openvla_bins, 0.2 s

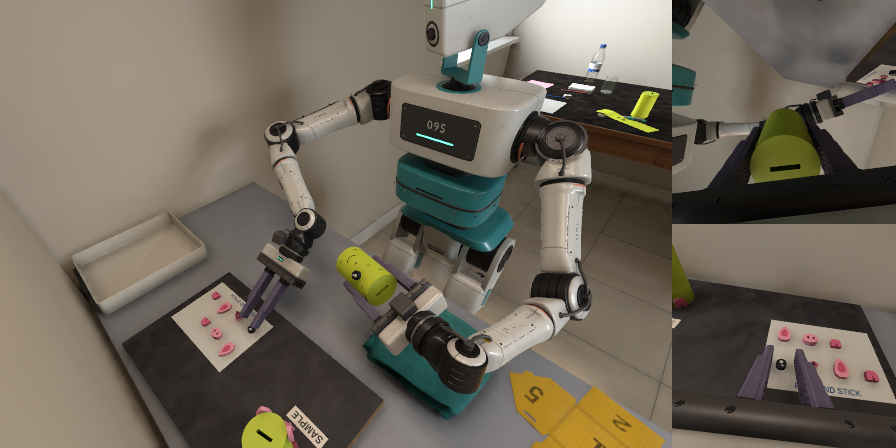R -198 218 797, -53 84 -10, -73 -40 55, 32. L 59 105 706, -50 -40 77, -75 64 -15, 69. Base. Camera 715, -5 -78 -62

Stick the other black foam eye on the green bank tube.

127 138 131 128 128 128 64 128 128 128 128 128 128 129 128 128 128
